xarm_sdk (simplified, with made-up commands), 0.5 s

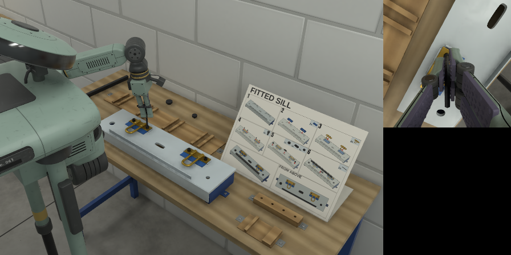R 563 144 140, 6 -9 -99, -79 -62 0, 5. Base. Camera -156 -898 976, 54 60 -59, 75 -67 1
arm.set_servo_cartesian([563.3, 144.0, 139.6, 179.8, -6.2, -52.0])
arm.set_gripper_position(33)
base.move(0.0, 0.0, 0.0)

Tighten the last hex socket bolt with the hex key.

arm.set_servo_cartesian([559.3, 143.3, 139.5, 179.8, -6.2, -117.4])
arm.set_gripper_position(0)
base.move(-0.1, 0.1, 0.0)
